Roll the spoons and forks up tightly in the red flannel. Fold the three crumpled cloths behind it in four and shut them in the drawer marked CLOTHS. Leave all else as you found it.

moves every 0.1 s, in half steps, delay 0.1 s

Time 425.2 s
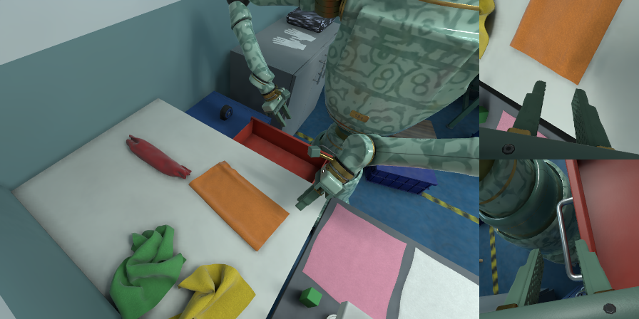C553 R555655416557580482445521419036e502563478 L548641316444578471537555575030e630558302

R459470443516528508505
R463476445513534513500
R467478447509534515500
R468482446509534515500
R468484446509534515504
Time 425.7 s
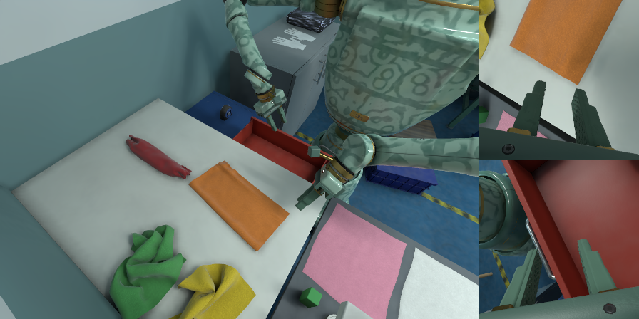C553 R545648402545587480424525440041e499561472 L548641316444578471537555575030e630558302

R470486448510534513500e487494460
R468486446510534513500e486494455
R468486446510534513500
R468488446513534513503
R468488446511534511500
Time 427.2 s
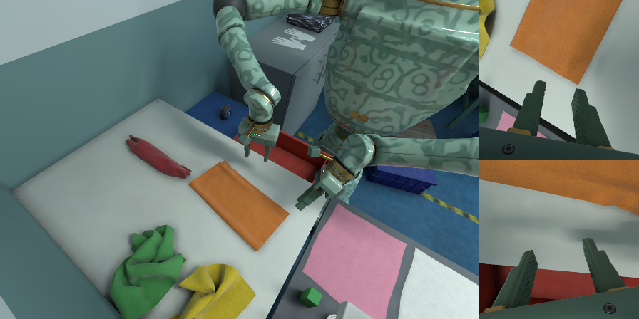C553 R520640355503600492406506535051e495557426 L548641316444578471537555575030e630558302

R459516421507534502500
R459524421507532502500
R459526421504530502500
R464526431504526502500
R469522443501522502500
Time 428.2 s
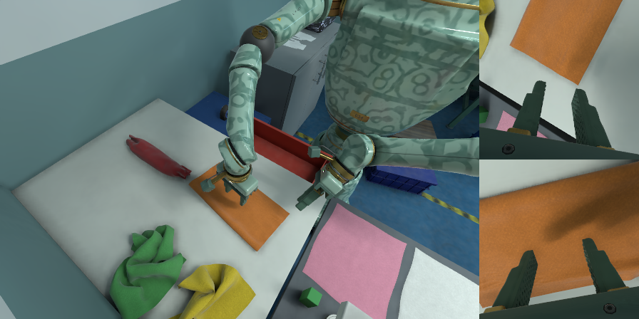C553 R505649326500600500428500569051e514567393 L548641316444578471537555575030e630558302

hold
R501508504
R502518506
R502524506
R502524506
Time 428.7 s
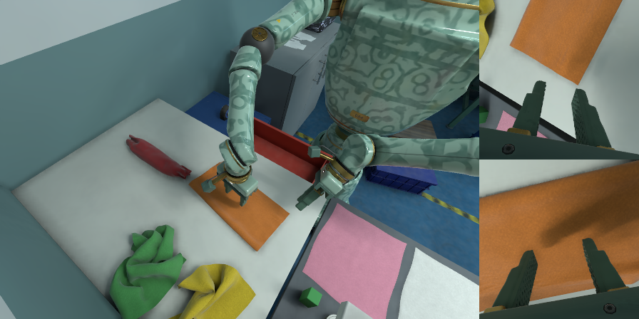C553 R505652326500600500428500569051e514568393 L548641316444578471537555575030e630558302

R502524503
R501520502
R501512502
R501504502
hold
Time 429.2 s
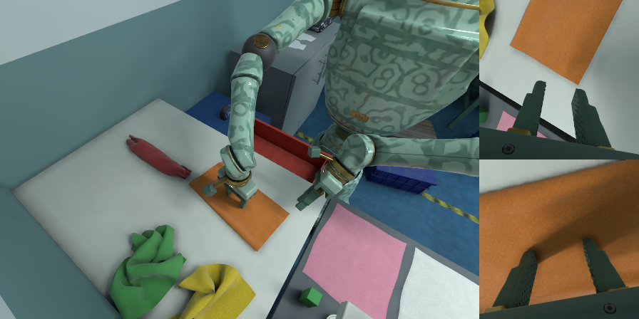C553 R505657327500600500428500569051e516572393 L548641316444578471537555575030e630558302

hold
R500500500
R500502500
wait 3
R501502502500500500495
hold
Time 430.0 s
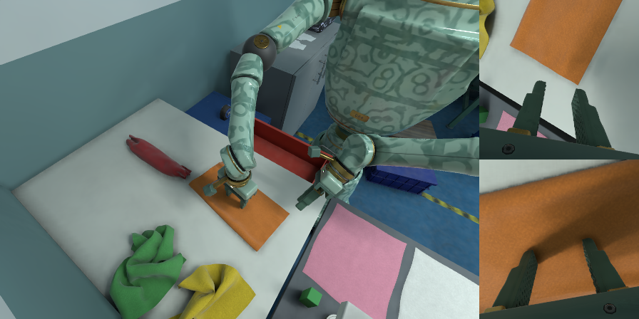C553 R505657327500600500428500569051e516572393 L548641316444578471537555575030e630558302

hold
hold
R498502501500500500494
hold
hold
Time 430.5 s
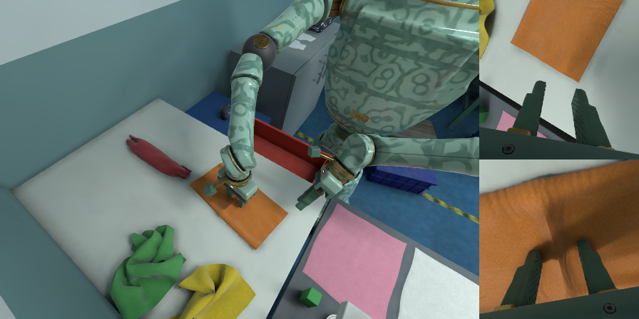C553 R505657327500600499428501569040e516572393 L548641316444578471537555575030e630558302

R501502502501500502494
hold
hold
hold
R501502502500500500494
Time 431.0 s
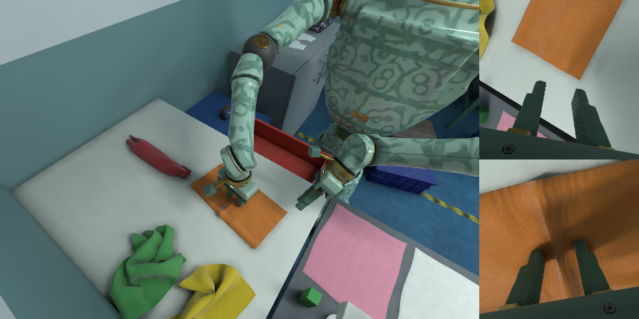C553 R505657327500600500428500569034e516572393 L548641316444578471537555575030e630558302

hold
hold
hold
R500502503502500499495
hold
hold
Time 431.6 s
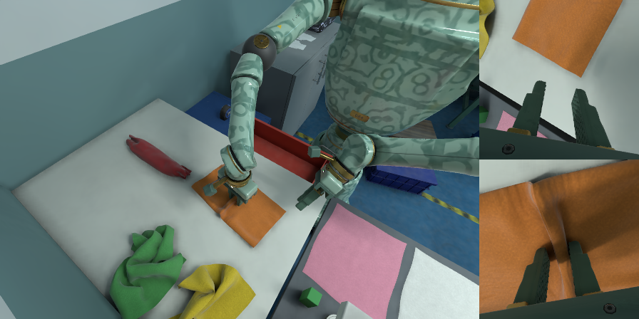C553 R505657327500600500428500569024e516572393 L548641316444578471537555575030e630558302

hold
R501502502500500500494
hold
hold
hold
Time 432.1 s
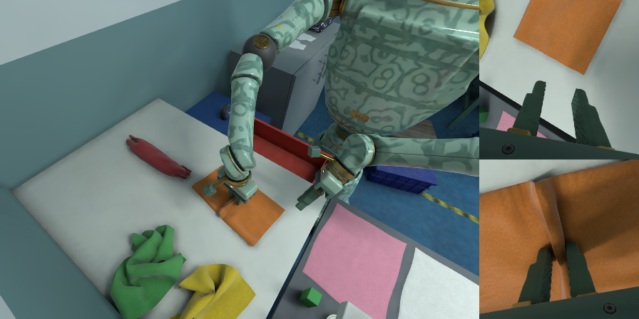C553 R505657327501600500428501569018e516572393 L548641316444578471537555575030e630558302

R500502500500500500494
hold
R501502502
hold
R501502502501500502496
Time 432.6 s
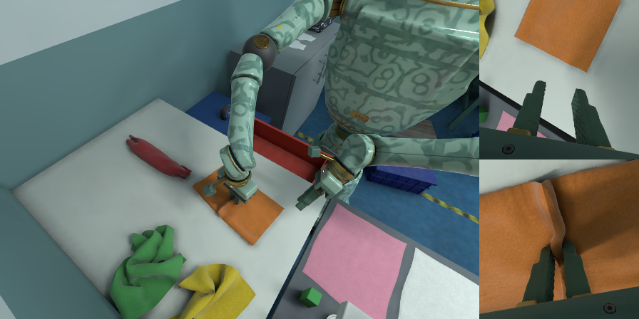C553 R505657327501600500428501569012e516572393 L548641316444578471537555575030e630558302

hold
R501502502500500500497
hold
hold
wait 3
R501488502
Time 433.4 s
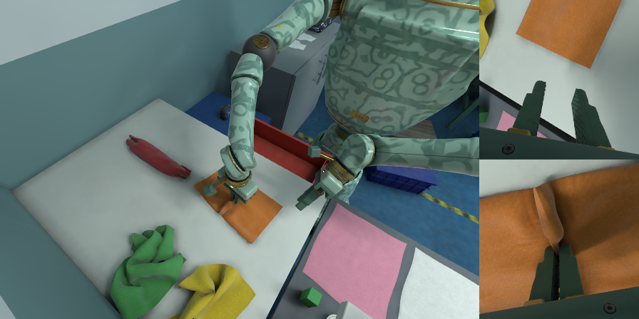C553 R505657327500600500428500569004e516572393 L548641316444578471537555575030e630558302

R501472502
R500454503e479464509
R502442506
R504436505
R505436506
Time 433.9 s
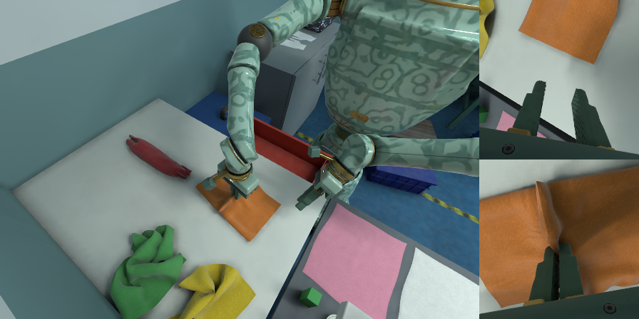C553 R505648327500600500428500569004e512566395 L548641316444578471537555575030e630558302

R505436509
R503436510
R503438513
R505438516
R506440521
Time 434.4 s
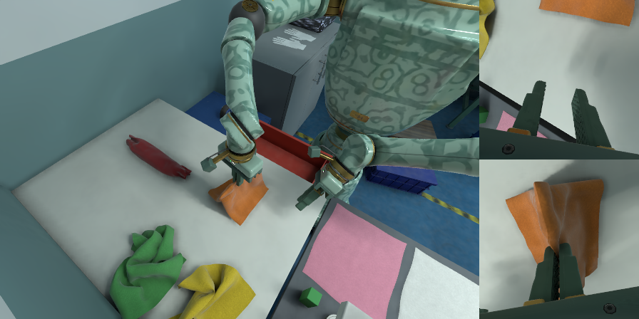C553 R506632330500600499428500569004e507555400 L548641316444578471537555575030e630558302

R507442525
R509448534502498499500e483458533
R510456543502496499500
R509466544502496499500
R509474541502496499500
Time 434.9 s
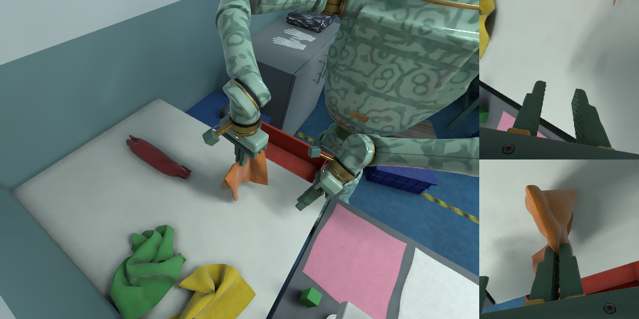C553 R507617337500600499427500568004e502545408 L548641316444578471537555575030e630558302

R508482529502496499500
R507488522
R504494512
hold
hold
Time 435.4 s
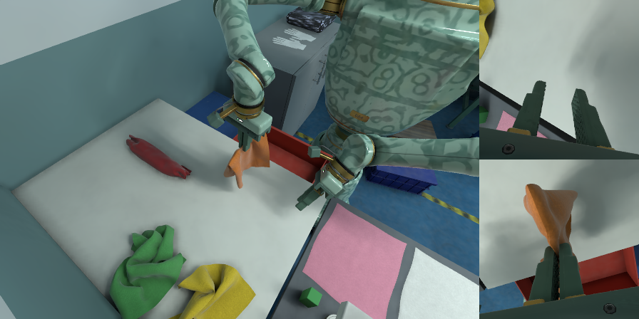C553 R509613344500600500425500566004e499542415 L548641316444578471537555575030e630558302

hold
hold
hold
hold
hold
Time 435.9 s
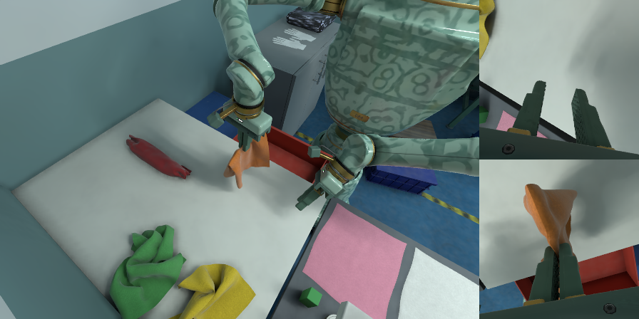C553 R509613344500600500425500566004e499542415 L548641316444578471537555575030e630558302

hold
hold
hold
hold
hold
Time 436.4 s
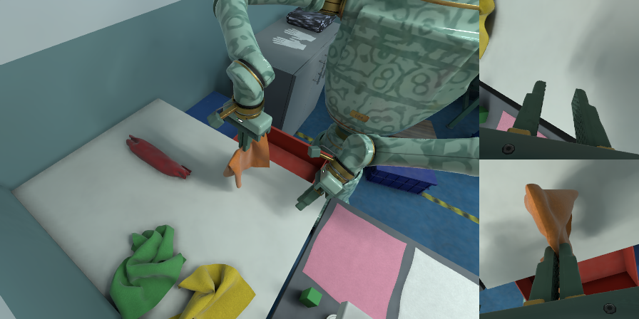C553 R509613344500600500425500566004e499542415 L548641316444578471537555575030e630558302

hold
hold
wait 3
R503498520500498500500
R506498541
R509498561499498498500
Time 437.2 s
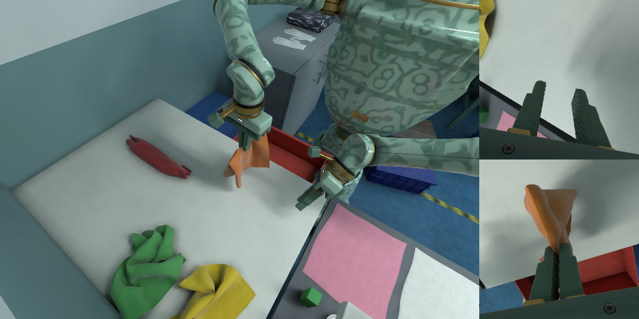C553 R509613346500600500425500566004e499541416 L548641316444578471537555575030e630558302

R511498573499496498500
R511500580502496499500
R513500581502496499500
R511500583502496499500
R511498583502496499500
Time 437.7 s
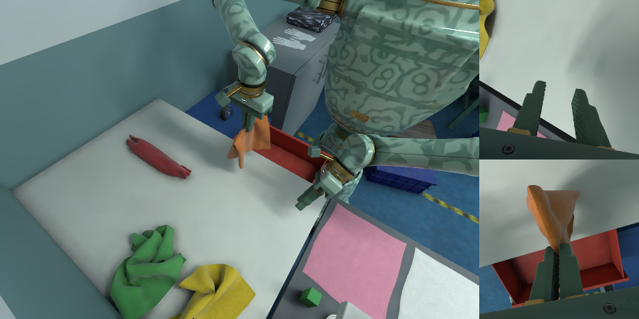C553 R511613364500600499423500563004e494541434 L548641316444578471537555575030e630558302

R511500583502496499500
R513502581502496499500
R511506580502496499500
R511510580502494499500
R510514581
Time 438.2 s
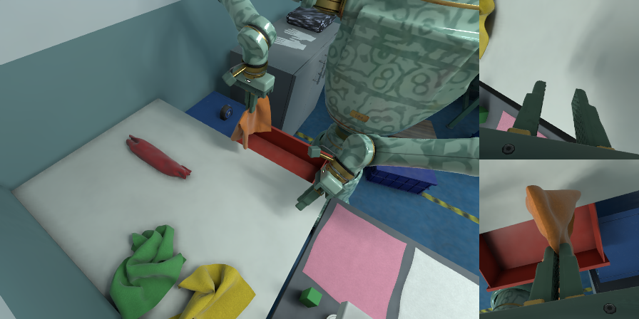C553 R514614386500600499421501561004e494543455 L548641316444578471537555575030e630558302

R509520577501496502500
R504534568
R500550556502498499500
R497564538
R496572524
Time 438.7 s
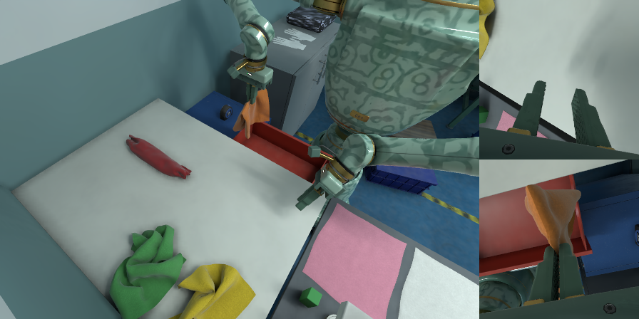C553 R515622404500600500419500558004e499550473 L548641316444578471537555575030e630558302

R497578515
R497576510
R498568504
R498556501498500501500
R498542501
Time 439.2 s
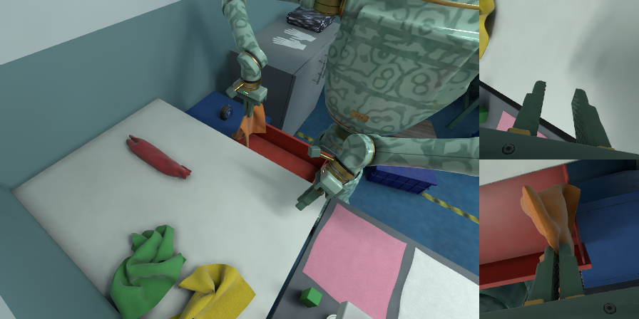C553 R514642408501600500418500558004e498555472 L548641316444578471537555575030e630558302

R501530502
R501516502
hold
hold
hold
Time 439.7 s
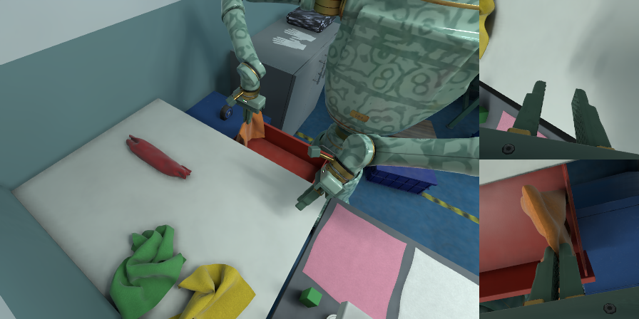C553 R514649408500600500418500558004e498557469 L548641316444578471537555575030e630558302

hold
hold
hold
hold
hold
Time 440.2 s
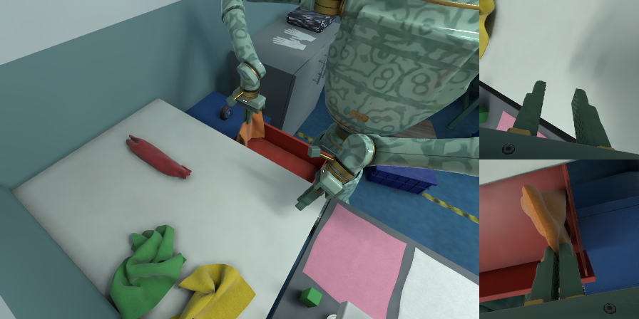C553 R514649408500600500418500558004e498557469 L548641316444578471537555575030e630558302

hold
hold
hold
hold
hold
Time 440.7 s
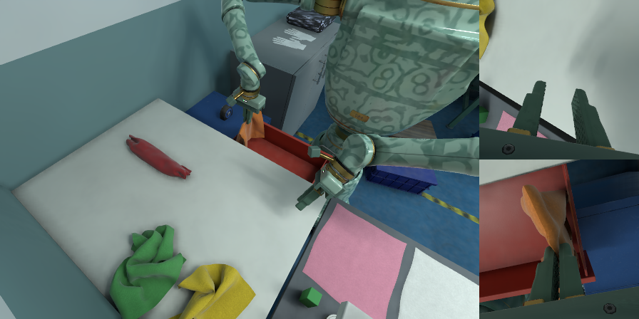C553 R514649408500600500418500558004e498557469 L548641316444578471537555575030e630558302

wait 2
R506506495502500503500
R513514490505500506500
R517522487506500511500
R522526486507500512500
R525528483510498513500e486516427
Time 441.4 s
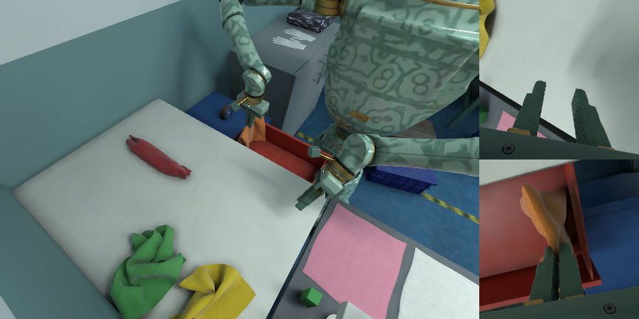C553 R517653406495600503419494558004e496558463 L548641316444578471537555575030e630558302

R525528483511500514500
R524526482509500515500
R525526483509500515500
R525528483509498515500e509536427
R524528482511498514500e516544432
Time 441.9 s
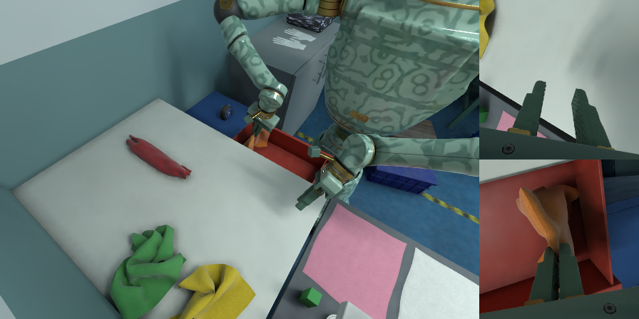C553 R523660401482598512420478557004e494564443 L548641316444578471537555575030e630558302

R524528482512500516500e518542432
R525528483511500517500
R524526482511500517500
R523528484512500516500
R523528484513500517500
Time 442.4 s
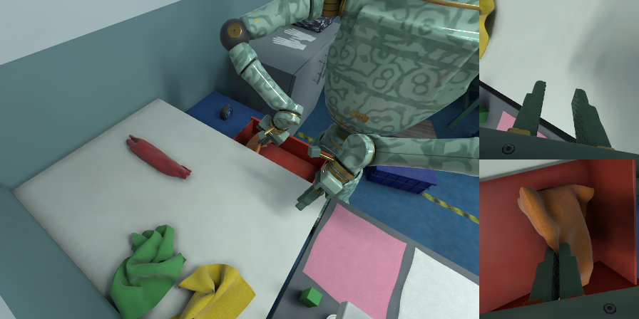C553 R530668396468592523425461553004e500575424 L548641316444578471537555575030e630558302

R523528484512500519500
R522526483512498519500
R522528483512498519500
R521524484511500517500e550538456
R519520488511500514500e542540475
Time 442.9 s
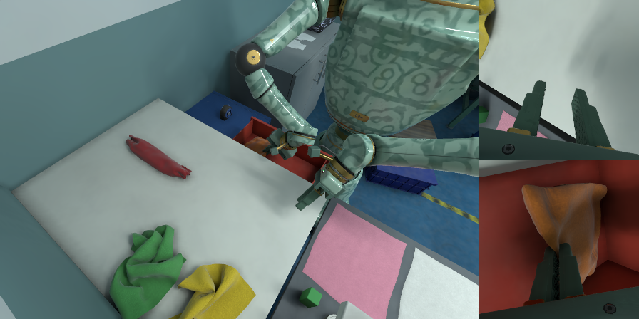C553 R536676392454582533433443548004e512584406 L548641316444578471537555575030e630558302

R514514492509500511500e533532484
R509510495505500509500e525518486
R505506496
hold
hold
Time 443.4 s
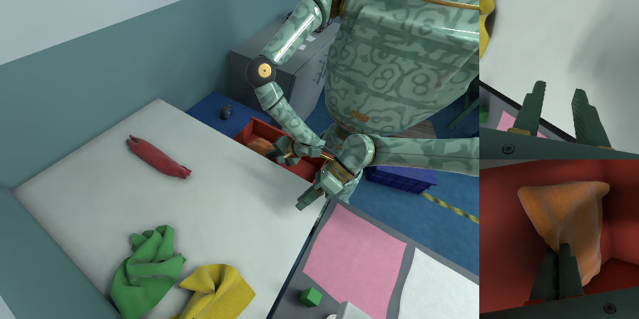C553 R539679390448577537438436545004e520591401 L548641316444578471537555575030e630558302

hold
hold
R500504500502500503500
R502512499504500505500
R503514498505500506500
R503512498504500505500
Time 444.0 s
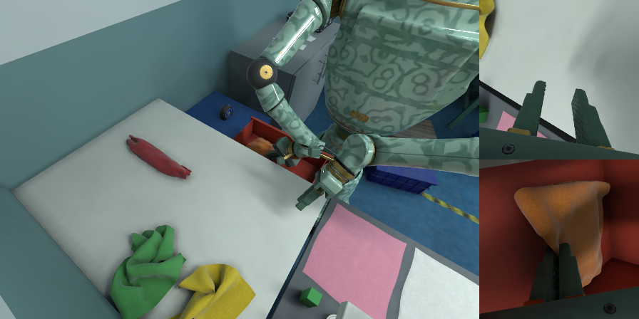C553 R539681390446575538439434544004e522592400 L548641316444578471537555575030e630558302

R503508500502500503500
hold
hold
hold
R500498500500500500510
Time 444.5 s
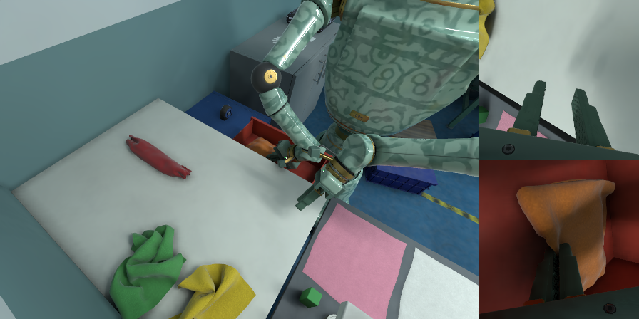C553 R539683390445573540440432542004e524594399 L548641316444578471537555575030e630558302

R500500500500500500504
R500500500
R500498500500500500507
hold
hold
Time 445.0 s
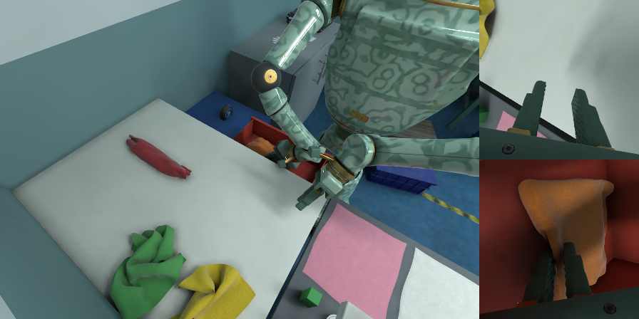C553 R539682390445573540440432542012e524594399 L548641316444578471537555575030e630558302

R504494499500500500507
R511488494
R517478489499500498505
R522468483496500495500
R525458480493500491504
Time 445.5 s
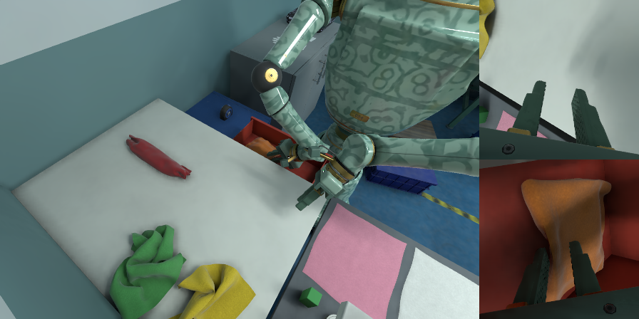C553 R542679388445574539439433543024e524592398 L548641316444578471537555575030e630558302

R524454482488500484500
R516452485486500478503
R509452488483500475500
R503450490483500475503
R498448494484502477500
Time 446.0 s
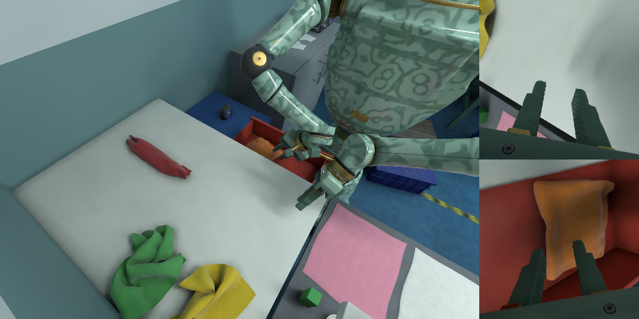C553 R546666384459587528429450550034e516583400 L548641316444578471537555575030e630558302

R494448495486502478500
R489450493484500479500
R486452495487500480505
R482452496487500480500
R482456496488500481500
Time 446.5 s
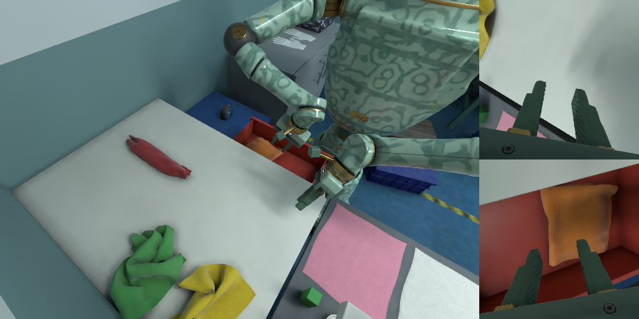C553 R543653382478596516421473556039e503573413 L548641316444578471537555575030e630558302

R480462498489500486500
R484470499493502491500
R487478503495500494500
R491488502498500494500
R496496501
